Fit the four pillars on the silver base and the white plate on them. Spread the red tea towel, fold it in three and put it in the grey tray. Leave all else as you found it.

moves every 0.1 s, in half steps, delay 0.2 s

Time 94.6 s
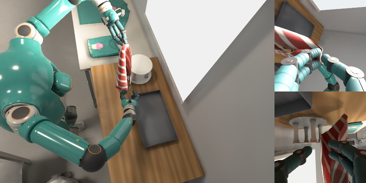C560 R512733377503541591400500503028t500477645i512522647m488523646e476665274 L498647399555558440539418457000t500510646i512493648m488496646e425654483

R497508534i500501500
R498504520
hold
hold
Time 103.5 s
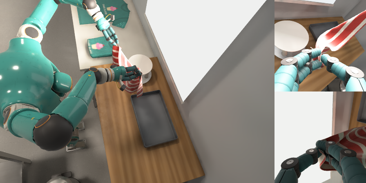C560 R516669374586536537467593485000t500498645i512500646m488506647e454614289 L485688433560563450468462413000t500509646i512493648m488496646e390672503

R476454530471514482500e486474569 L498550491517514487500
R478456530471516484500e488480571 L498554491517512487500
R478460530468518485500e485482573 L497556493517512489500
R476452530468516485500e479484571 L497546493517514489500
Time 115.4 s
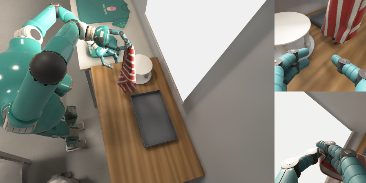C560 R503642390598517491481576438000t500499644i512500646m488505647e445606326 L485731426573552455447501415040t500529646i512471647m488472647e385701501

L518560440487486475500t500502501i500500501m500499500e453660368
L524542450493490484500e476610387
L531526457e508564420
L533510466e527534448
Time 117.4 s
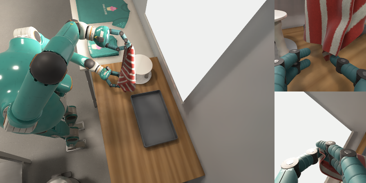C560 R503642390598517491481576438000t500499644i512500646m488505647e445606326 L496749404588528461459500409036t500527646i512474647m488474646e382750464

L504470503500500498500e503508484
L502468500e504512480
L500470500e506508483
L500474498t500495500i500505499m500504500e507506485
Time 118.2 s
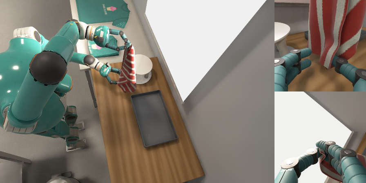C560 R503642390598517491481576438000t500499644i512500646m488505647e445606326 L497739404588527461459500409030t500524646i512477647m488476646e384752460

L499500496t500495500i500505500m500504500
Lt500495500i500505500m500505500
L496500497t500495500i500505500
L497500495t500495500i500505500m500505500
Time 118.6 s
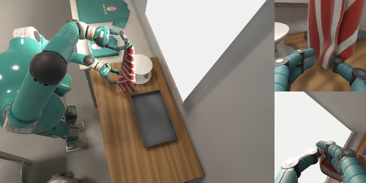C560 R503642390598517491481576438000t500499644i512500646m488505647e445606326 L496739403588527461459500409017t500517646i512484647m488482646e384752459

L499500496t500495500i500505500m500505500
L499500496t500495500i500505500m500505500
Lt500495500i500505500m500505500
L499500496t500495500i500505500m500505500
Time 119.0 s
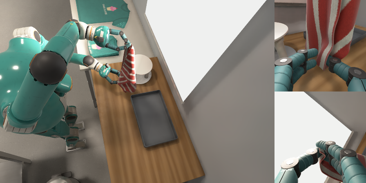C560 R503642390598517491481576438000t500499644i512500646m488505647e445606326 L496739403588527461459500409007t500512646i512488647m488487646e384752459

L499500496t500495500i500505500m500505500
L496500497t500495500i500506500m500505500
L498500498t500494500i500506500m500506500
Lt500498499i500507499m500506499
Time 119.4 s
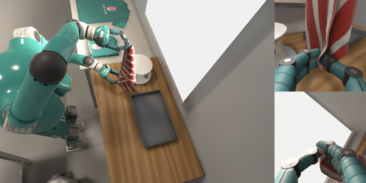C560 R503642390598517491481576438000t500499644i512500646m488505647e445606326 L496739402588527461459500409000t500507646i512493647m488492647e383753458

Lm500508499
L497500504t500485493i500513494m500511495
L489494514t500474486i500520489m500518490
L478486526t500466478i500526484m500524485
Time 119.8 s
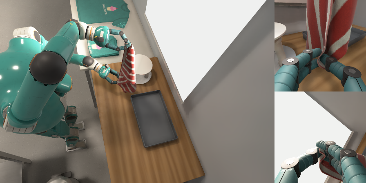C560 R503642390598517491481576438000t500499644i512500646m488505647e445606326 L496739402588527461459500409000t500508647i512495649m488494648e383753458

L472480535
L469478541t500468479i500525485
L472482535
L479486524
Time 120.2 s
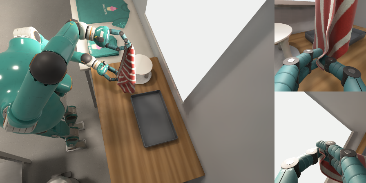C560 R503642390598517491481576438000t500499644i512500646m488505647e445606326 L491736408588527461459500409000t500505646i512497647m488494647e378750465

L489492514
hold
hold
hold
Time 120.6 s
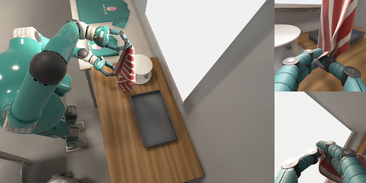C560 R503642390598517491481576438000t500499644i512500646m488505647e445606326 L487734412588527461459500409000t500505646i512497647m488494647e375748469

hold
hold
hold
hold
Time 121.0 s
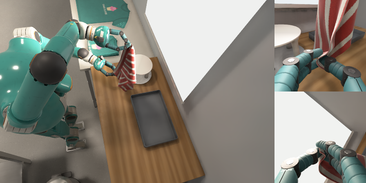C560 R503642390598517491481576438000t500499644i512500646m488505647e445606326 L487734413588527461459500409000t500505646i512497647m488494647e375748469

hold
hold
hold
hold
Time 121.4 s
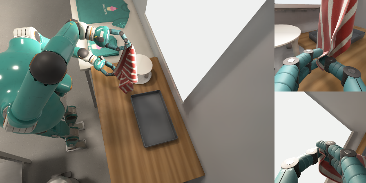C560 R503642390598517491481576438000t500499644i512500646m488505647e445606326 L487734413588527461459500409000t500505646i512497647m488494647e375748469

hold
hold
hold
hold
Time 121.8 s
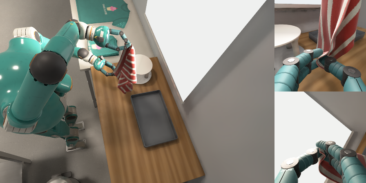C560 R503642390598517491481576438000t500499644i512500646m488505647e445606326 L487734413588527461459500409000t500505646i512497647m488494647e375748469

hold
hold
hold
hold
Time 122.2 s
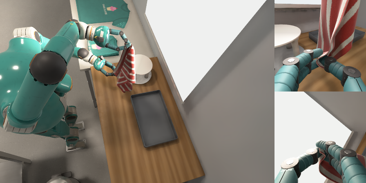C560 R503642390598517491481576438000t500499644i512500646m488505647e445606326 L487734413588527461459500409000t500505646i512497647m488494647e375748469

hold
hold
hold
hold
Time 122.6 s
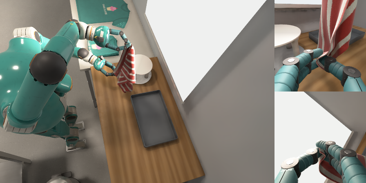C560 R503642390598517491481576438000t500499644i512500646m488505647e445606326 L487734413588527461459500409000t500505646i512497647m488494647e375748469

hold
hold
hold
hold
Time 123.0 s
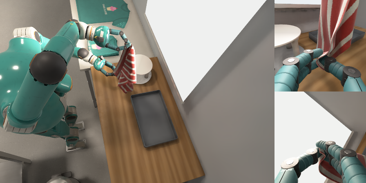C560 R503642390598517491481576438000t500499644i512500646m488505647e445606326 L487734413588527461459500409000t500505646i512497647m488494647e375748469

hold
hold
hold
hold
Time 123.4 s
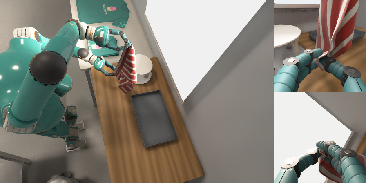C560 R503642390598517491481576438000t500499644i512500646m488505647e445606326 L487734413588527461459500409000t500505646i512497647m488494647e375748469

hold
hold
hold
hold
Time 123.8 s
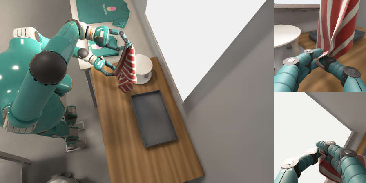C560 R503642390598517491481576438000t500499644i512500646m488505647e445606326 L487734413588527461459500409000t500505646i512497647m488494647e375748469

hold
hold
hold
hold
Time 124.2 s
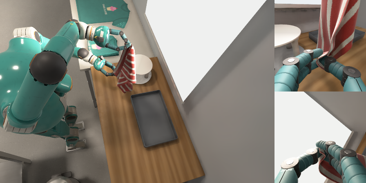C560 R503642390598517491481576438000t500499644i512500646m488505647e445606326 L487734413588527461459500409000t500505646i512497647m488494647e375748469

hold
hold
hold
hold
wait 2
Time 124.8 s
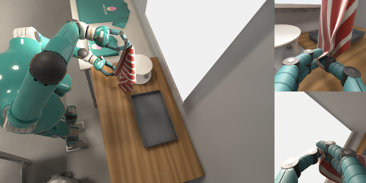C560 R503642390598517491481576438000t500499644i512500646m488505647e445606326 L487734413588527461459500409000t500505646i512497647m488494647e375748469

hold
hold
hold
hold
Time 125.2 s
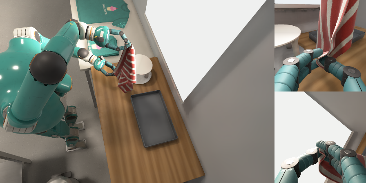C560 R503642390598517491481576438000t500499644i512500646m488505647e445606326 L487734413588527461459500409000t500505646i512497647m488494647e375748469

hold
hold
hold
hold
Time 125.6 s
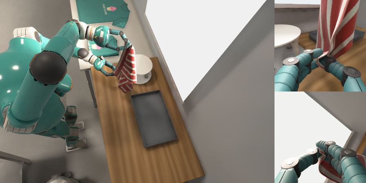C560 R503642390598517491481576438000t500499644i512500646m488505647e445606326 L487734413588527461459500409000t500505646i512497647m488494647e375748469

hold
hold
hold
hold
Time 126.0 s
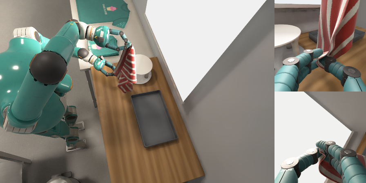C560 R503642390598517491481576438000t500499644i512500646m488505647e445606326 L487734413588527461459500409000t500505646i512497647m488494647e375748469

hold
hold
hold
hold
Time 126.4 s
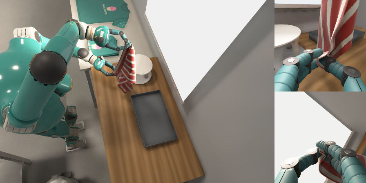C560 R503642390598517491481576438000t500499644i512500646m488505647e445606326 L487734413588527461459500409000t500505646i512497647m488494647e375748469

hold
hold
hold
hold
hold
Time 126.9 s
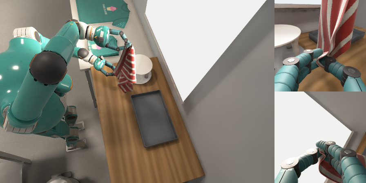C560 R503642390598517491481576438000t500499644i512500646m488505647e445606326 L487734413588527461459500409000t500505646i512497647m488494647e375748469

hold
hold
hold
hold
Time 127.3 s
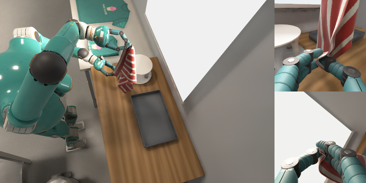C560 R503642390598517491481576438000t500499644i512500646m488505647e445606326 L487734413588527461459500409000t500505646i512497647m488494647e375748469

hold
hold
hold
hold
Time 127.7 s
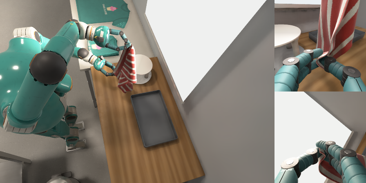C560 R503642390598517491481576438000t500499644i512500646m488505647e445606326 L487734413588527461459500409000t500505646i512497647m488494647e375748469

hold
hold
hold
hold
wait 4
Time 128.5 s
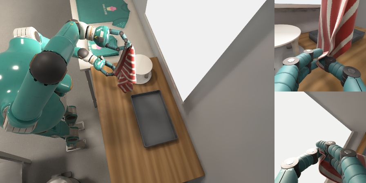C560 R503642390598517491481576438000t500499644i512500646m488505647e445606326 L487734413588527461459500409000t500505646i512497647m488494647e375748469

hold
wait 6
R496504491503500507500 L493496505503504505500
R490510480503502513500 L486490509507510507500
R484514468506504520500 L479482514510514510500
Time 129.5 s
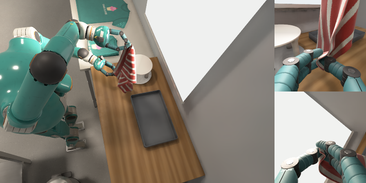C560 R503642390598517491481576438000t500499644i512500646m488505647e445606326 L487734413588527461459500409000t500505646i512497647m488494647e375748469

R481520461509504524500 L472478517513518515500
R481520455510504529500 L470474518517520518500
R479522453510504531500 L468474518517522518500
R479522451510504531500 L467474520517522518500
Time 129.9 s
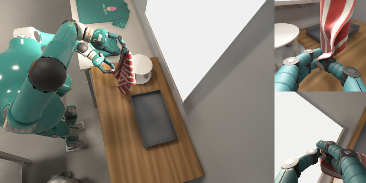C560 R500646384595531490469576442000t500499644i512500646m488505647e447605319 L482730415581537455451503413000t500505646i512497647m488494647e378738480

R479522453508504530500 L467474520516522520500
R479522451510504531500 L470472518516524520500
R479522451510504531500 L470470516517524518500
R477526450510504531500e502512439 L468468516519522518500t500470480
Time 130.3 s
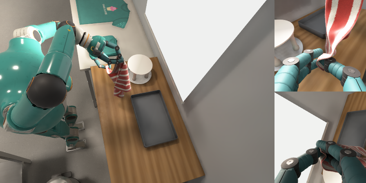C560 R494652373584554491449570450000t500499644i512501647m488505646e449607303 L474724420566555449435506424000t500505646i512497647m488494647e382715496

R475532452512504533500e500514439 L466466516519520518500
R473538454511506535500 L466462518521518517500
R470542455511506535500 L466456516523516515500
R470548455511504537500 L465456513523516515500
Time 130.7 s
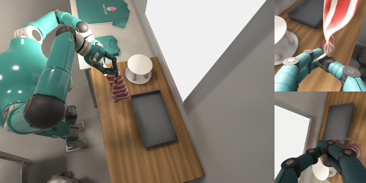C560 R490658363570571494434561456000t500499644i512501647m488505646e450609292 L467718423551568448424507435000t500505646i512497647m488494647e385704501

R471548453513504537500 L465454511524516513500
R471548451513504535500 L467454512526518513500
R471548453513506535500 L467454512525518515500
R470546455513506537500 L467456510523518515500
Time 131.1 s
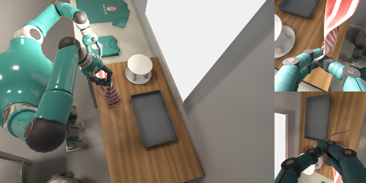C560 R482668354549587499419545464000t500499644i512501647m488504646e451616279 L459709426538581456416510446000t500505646i512497647m488494647e390690503

R472544458511504537500 L468458508523518517500
R473542460511504535500e488536449 L468460506521518517500
R475542462512504533500 L473462505521518517500
R474538466510504531500 L473464505519516516500e536456485
